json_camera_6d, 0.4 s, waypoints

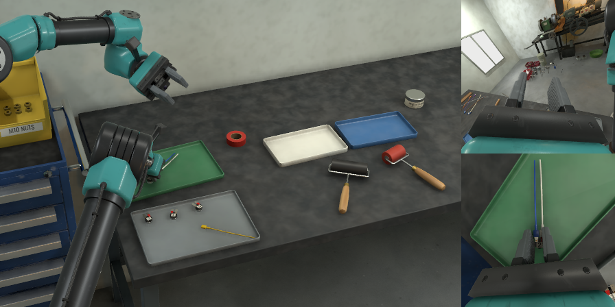R -218 53 2010, 14 36 92, 95 22 -23, 17. L -128 -146 1665, 70 46 -55, -61 78 -12, 40. Camera 1291, 1 -80 -60
{"right": {"position": [-0.218, 0.053, 2.010], "rotation": [0.283, -0.909, 0.307, 0.949, 0.218, -0.228], "gripper": 0.017}, "left": {"position": [-0.128, -0.146, 1.665], "rotation": [-0.374, -0.425, -0.825, -0.613, 0.780, -0.124], "gripper": 0.040}}

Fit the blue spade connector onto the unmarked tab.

{"right": {"position": [-0.218, 0.060, 2.015], "rotation": [0.283, -0.909, 0.306, 0.949, 0.219, -0.228], "gripper": 0.000}, "left": {"position": [-0.128, -0.146, 1.664], "rotation": [-0.374, -0.425, -0.824, -0.613, 0.780, -0.124], "gripper": 0.040}}
